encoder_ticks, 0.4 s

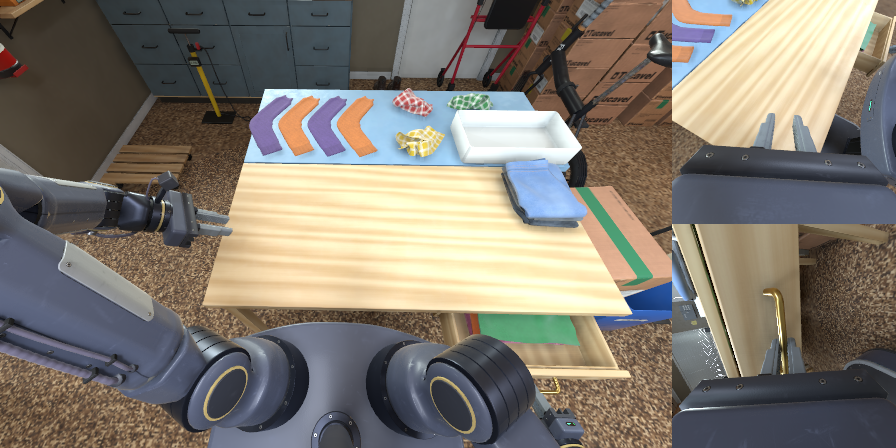R joints -26 -83 -124 95 -2 44 -45, 67 -507 708, 86 0 -51, -51 -1 -86, 10. L joints -22 12 -64 120 44 64 -133, 361 271 1010, 30 -64 -71, -91 -42 0, 25. Torso joints 528. Base. Camera 39 2 1529, 54 2 -84, 3 -100 0
1755,1098,635,3126,2025,2547,1538,10,1798,2185,1318,3408,2548,2779,533,25,528,0,0,2048

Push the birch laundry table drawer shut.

1720,1093,643,3160,2031,2487,1559,0,1798,2185,1318,3408,2548,2779,533,25,529,0,0,2048
